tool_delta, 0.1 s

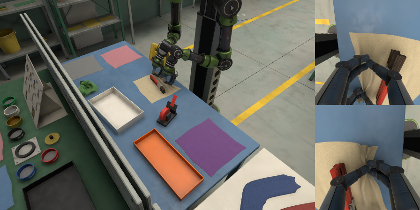R -22 931 1209, 0 100 0, 85 0 53, 0, tips 0 -4 140, 12 8 143, -12 8 143. L 58 902 1082, 8 99 6, -81 10 -57, 0, tips 0 5 144, 12 -4 146, -12 -4 146. Base. Camera 944, -2 72 69, 100 3 0

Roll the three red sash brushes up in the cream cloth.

R500499504t500500501i500497500m500497500 L500500500t500499500i500500499m500500499 B500500500
